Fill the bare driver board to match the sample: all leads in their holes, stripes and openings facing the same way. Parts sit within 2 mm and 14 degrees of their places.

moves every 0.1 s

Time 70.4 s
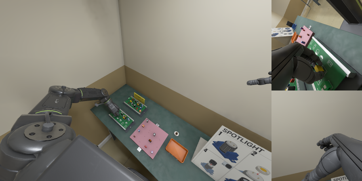C546 R588543305472568568593501537080t513490603i518589604m503590605r489590602l476588586e619520203 L460676355520597515435502576012t511474604i520450605m505447605r491464547l481465543e418583319

L497497496510496495500
hold
hold
L500501499
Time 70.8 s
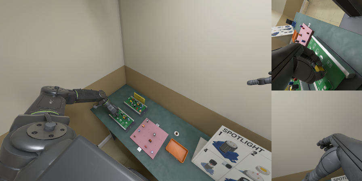C546 R588543305472568568593501537080t513490603i518589604m503590605r489590602l476588586e619520203 L460676355523594524432498573011t512473604i520452604m505447605r491464547l481465543e413581316

L501503499
L501504499
L500503499
L500502499
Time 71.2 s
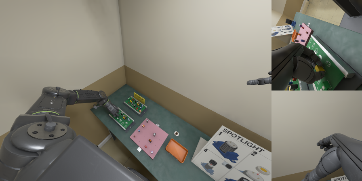C546 R588543305472568568593501537080t513490603i518589604m503590605r489590602l476588586e619520203 L460677355523594524432498573011t512473604i520452604m505447605r491464547l481465543e414582316

hold
hold
hold
L500500498
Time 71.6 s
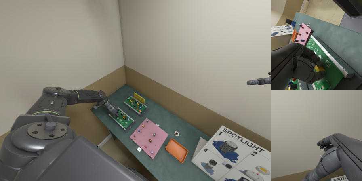C546 R588543305472568568593501537080t513490603i518589604m503590605r489590602l476588586e619520203 L460677355523594524432498573011t512473604i520452604m505447605r491464547l481465543e414582316

Lt500495499m500505498
Lt500498499m500502499
L500500499t500501500i500499500m500499500
Lt500501500i500498500m500498500
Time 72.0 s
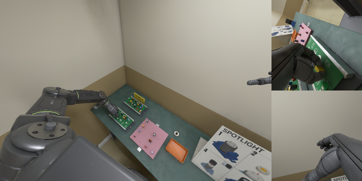C546 R588543305472568568593501537080t513490603i518589604m503590605r489590602l476588586e619520203 L460677355523594524432498573013t512475604i520452603m505446605r491464547l481465543e414582316

Lt500501500i500497500m500498500
Lt500502500i500496501m500497500
Lt500502500
Li501497501
Li501496501
hold
L500499498
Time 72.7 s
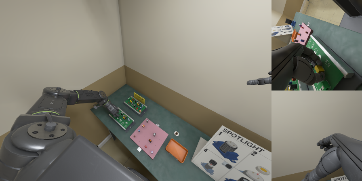C546 R588543305472568568593501537080t513490603i518589604m503590605r489590602l476588586e619520203 L460677355523594524432498573018t512477604i520450604m505443605r491464547l481465543e414583316

L500495498i501496501
L500490498i501496501
L501484498i500497500r500500501l500500501
L504482495t500501500i500498500r500502503l500501503
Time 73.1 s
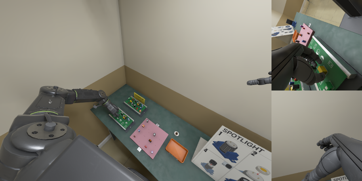C546 R588543305472568568593501537080t513490603i518589604m503590605r489590602l476588586e619520203 L460674354523594524432498573021t512477604i520445604m505443605r491464548l481465543e412581316

L513485486498499502500r501503504l501503503
L524490474497498503500i500498501m501500500r500501504l500501503
L537495459494496505500r500500503l500500502e500492504
L548497448493496506500t501501500m500499500r500500504l501500501
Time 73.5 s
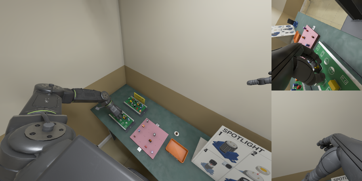C546 R588543305472568568593501537080t513490603i518589604m503590605r489590602l476588586e619520203 L469671346518596521430498571022t512478604i520443605m505443605r491466553l481467547e410577316

L554498441491495507500m500499500l501500501
L557499439491495507500l500500502
L556500439491495507500i500499500l500500502e525507515
L553503442491495506500e531509517
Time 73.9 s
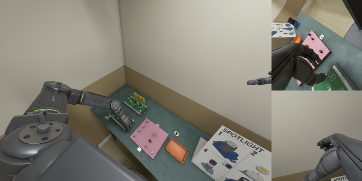C546 R588543305472568568593501537080t513490603i518589604m503590605r489590602l476588586e619520203 L485671328510599513427498568024t513479604i520443605m505442605r492466555l482467549e415578319

L544508451492496505500l500500501
L534514462494497504500
L520515477
L510514488498499501500l501500501
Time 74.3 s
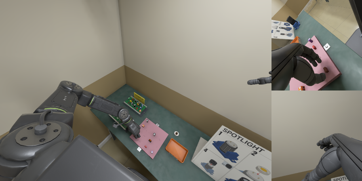C546 R588542305472568568593501537080t513490603i518589604m503590605r489590602l476588586e619520203 L497675315504600506424499565024t513479604i520442605m505442605r492466555l482467549e425581324

hold
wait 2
L499500499
hold
hold
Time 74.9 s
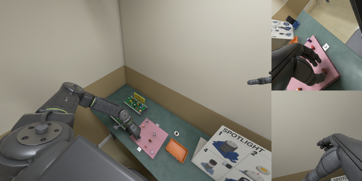C546 R588542305472568568593501537080t513490603i518589604m503590605r489590602l476588586e619520203 L498677314504600505424500565024t513479604i520442605m505442605r492466555l482467550e426583323

hold
L499501500
L499504500
L499507500
L499509499t500499500i500503500m500503500
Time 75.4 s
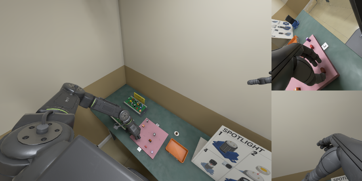C546 R588542305472568568593501537080t513490603i518589604m503590605r489590602l476588586e619520203 L498679314504600505424500565024t513479604i520442605m505442605r492466555l482467550e426584323

L499508499t500497500i500505500m500505500
L500507499i500505500
L500504499t500497500i500505500m500505500
Lt500497500i500505500m500505500
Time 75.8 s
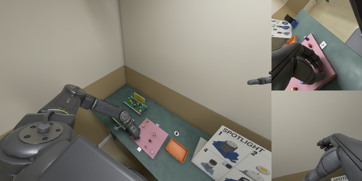C546 R588542305472568568593501537080t513490603i518589604m503590605r489590602l476588586e619520203 L498681314504600505424500565015t513476604i520448605m505448605r492466555l482467550e427586323

Li499505500m500505500
Lt499497501i499506500m500505500
Lt499497501i500506500m500505500
Lt500501500i500506500m500501500
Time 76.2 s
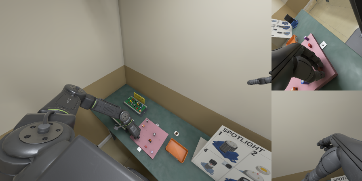C546 R588542305472568568593501537080t513490603i518589604m503590605r489590602l476588586e619520203 L498681314504600505424500565009t513474605i520453606m505452606r492466555l482467550e427586323

Lt500496499i500502499m500502499
Lt501492497i499502498m500503498r500500498l500500498
L499498499i499501498
L499493499t501492498i499502499m500505498r500500497l500500498
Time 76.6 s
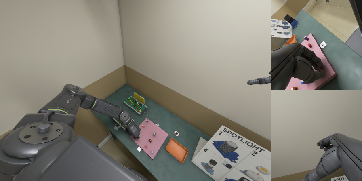C546 R588542305472568568593501537080t513490603i518589604m503590605r489590602l476588586e619520203 L498681314504600505424500565006t513472604i520454605m506452606r492466554l482467548e427586323

L499485500l500500498
L498476501t500493499r500500498
L491473507500501499500i499503499r500500498l500500498e487481502
L480476517501501499500
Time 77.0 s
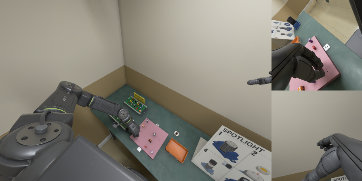C546 R588542305472568568593501537080t513490603i518589604m503590605r489590602l476588586e619520203 L497675314504600505424500565006t514473605i520455605m506453606r492466551l482467547e424582323

L466484529
L453492541501500499500
L444497549501499499500
L439499554t499493498r500499499l500499499
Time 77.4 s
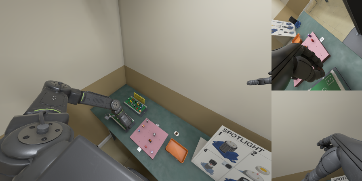C546 R588543305472568568593501537080t513490603i518589604m503590605r489590602l476588586e619520203 L484671326505600506424500565006t514473605i520455605m506453606r492466551l482467546e415577320

L439500555502499499500e486494493
L440500554502500499500
L447502547502500499500
L457506538
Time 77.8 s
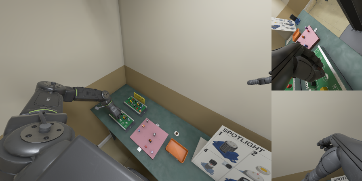C546 R588542305472568568593501537080t513490603i518589604m503590605r489590602l476588586e619520203 L464671344507599508424501565006t513473605i520455605m506453606r492465550l482466545e411576317

L471509525
L484510513
L494508505
hold
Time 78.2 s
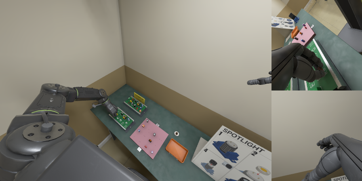C546 R588542305472568568593501537080t513490603i518589604m503590605r489590602l476588586e619520203 L456675351507599508424501565006t513473605i520455605m506453606r492465550l482466545e414579318

L500501499501500500500i500502500m499505498
L500500499
hold
hold
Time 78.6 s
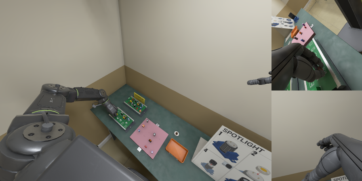C546 R588542305472568568593501537080t513490603i518589604m503590605r489590602l476588586e619520203 L456675351508599509424500565006t513472605i520455606m505453606r492465550l482466545e414579318

L501500499502500504500
L501501498504501507500
L502501498506501510500
L502502499506501510500
